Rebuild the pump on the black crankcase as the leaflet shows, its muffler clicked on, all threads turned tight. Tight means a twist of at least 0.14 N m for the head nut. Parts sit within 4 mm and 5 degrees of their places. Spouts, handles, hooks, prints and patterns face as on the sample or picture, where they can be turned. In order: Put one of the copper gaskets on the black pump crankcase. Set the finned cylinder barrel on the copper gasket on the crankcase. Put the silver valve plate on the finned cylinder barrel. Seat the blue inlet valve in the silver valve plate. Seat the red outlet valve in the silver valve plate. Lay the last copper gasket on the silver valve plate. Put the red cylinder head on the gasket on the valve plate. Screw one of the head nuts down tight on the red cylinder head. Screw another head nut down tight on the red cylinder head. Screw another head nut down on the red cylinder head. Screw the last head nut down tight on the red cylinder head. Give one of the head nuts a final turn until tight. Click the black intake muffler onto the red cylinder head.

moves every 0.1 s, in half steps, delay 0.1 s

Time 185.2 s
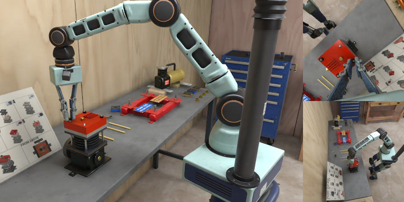C520 R427602473500600499412499452012e512510460

R501500499500612500500
R501500499499612499500
R500500500499614499500
R500500500499610499500
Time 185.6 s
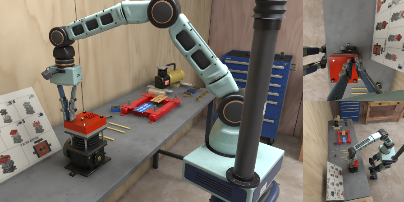C520 R427602473499600499406500533012e511510455

R501500499499602501500
R501500499500586500500
R500500500499550499500
R500500500499518499511
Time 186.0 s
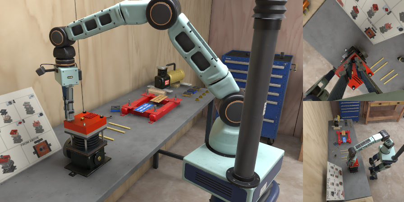C520 R427602473499600499452500588012e510510451

R500500500500500500500
R500500500500490500500
R500500500500460500500
R501500501500430500500
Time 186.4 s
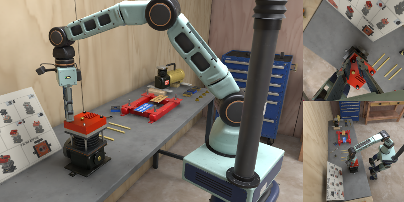C520 R427602472499600499457501590023e510511451

R500500500501408501500
R500500500501394501500
R500500500501388499500
R500500500501386499500
